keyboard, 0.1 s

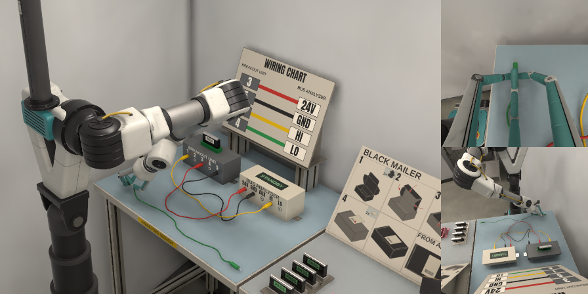R -306 1245 1921, -47 72 52, 88 35 32, 14, tips 0 -6 197, 7 8 198, 20 -11 176. Camera 2122, 1 49 87, 100 -1 0

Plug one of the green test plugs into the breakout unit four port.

> r1 x13
